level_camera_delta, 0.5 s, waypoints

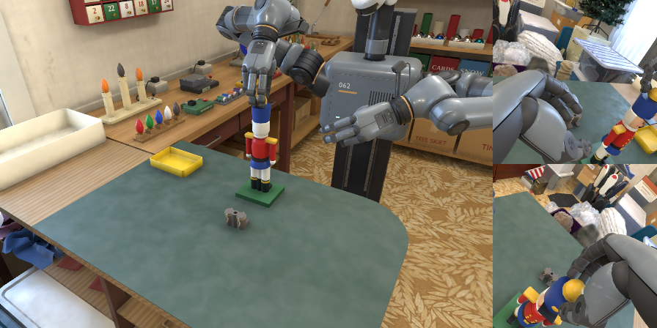R 36 312 846, 0 100 1, -37 1 -93, 34, tips 16 21 123, 26 72 125, 6 72 125, -13 40 64. L 197 358 755, -66 53 53, 64 1 77, 36, tips 17 -20 123, 26 -73 125, 6 -73 124, -13 -41 66. Camera 604, -1 51 86, 100 1 0

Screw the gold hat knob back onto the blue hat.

R497500501499376499499t501501500i500499500m500499500r500500502 L500500500500500500499t500501500i500501500m500500500r500500499
